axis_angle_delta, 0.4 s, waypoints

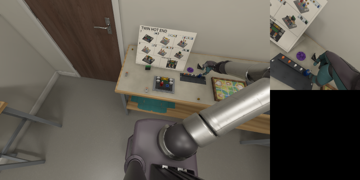R 611 -291 85, 5 0 -100, 100 -4 5, 18, tips 15 23 124, 16 70 126, 6 43 74, -10 40 66, -21 40 59. Base. Camera 6 161 791, 46 7 -88, 14 -99 0

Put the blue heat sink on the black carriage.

position: 0.0 0.0 -4.5; gripper: 1.8; thumb: 0.0 0.0 0.0; index: -0.1 0.0 0.0; middle: 0.0 0.0 0.0; ring: 0.0 0.0 0.0; little: 0.0 0.0 -0.1
base: 0.0 0.0 0.0
